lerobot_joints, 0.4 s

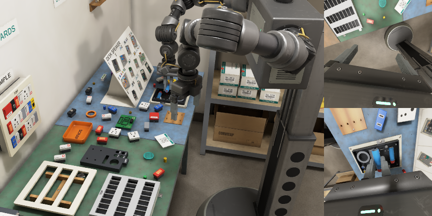R joints 83 39 -118 106 -60 -14 -103, 450 -287 93, 0 0 -100, 98 -21 0, 17. L joints 123 37 -123 135 -64 10 140, 400 254 326, 0 0 -100, -68 -74 0, 110. Torso joints 883. Base. Camera 487 1303 1045, 0 -83 -56, -100 -1 2
{"right_j1.pos": 83.1, "right_j2.pos": 38.9, "right_j3.pos": -117.8, "right_j4.pos": 106.0, "right_j5.pos": -59.9, "right_j6.pos": -13.6, "right_j7.pos": -103.1, "right_grip.pos": 15, "left_j1.pos": 122.5, "left_j2.pos": 36.9, "left_j3.pos": -122.6, "left_j4.pos": 134.6, "left_j5.pos": -63.8, "left_j6.pos": 10.4, "left_j7.pos": 140.0, "left_grip.pos": 100, "t1.pos": 882.6, "forward.pos": 0.0, "left.pos": 0.0, "turn_left.pos": 0.0}

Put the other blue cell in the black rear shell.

{"right_j1.pos": 79.7, "right_j2.pos": 40.7, "right_j3.pos": -118.7, "right_j4.pos": 99.2, "right_j5.pos": -55.7, "right_j6.pos": -13.1, "right_j7.pos": -111.2, "right_grip.pos": 0, "left_j1.pos": 122.5, "left_j2.pos": 37.0, "left_j3.pos": -122.6, "left_j4.pos": 134.6, "left_j5.pos": -63.8, "left_j6.pos": 10.4, "left_j7.pos": 140.0, "left_grip.pos": 100, "t1.pos": 882.6, "forward.pos": 0.0, "left.pos": 0.0, "turn_left.pos": 0.0}
